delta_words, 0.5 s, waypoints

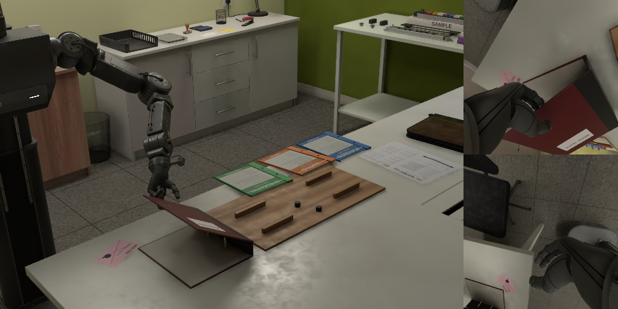R -689 784 1326, 97 21 9, -21 98 -2, 22, tips 12 22 104, 20 57 105, 6 57 105, -8 34 55, -18 33 50. L -190 809 1495, 58 12 -80, 54 -79 28, 18, tips 13 -24 105, 20 -55 106, 5 -55 105, -8 -34 56, -18 -33 50. Base. Camera 920, -1 41 91, 100 3 0

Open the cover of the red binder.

R right 0 open 1t500500500i500500500m500500500r500500499l500500500 L right 26 up 28 away 22 tipnear 19 ccw 5 tipleft 14 close 1t499500500i500500500m500501501r499500500l500500501
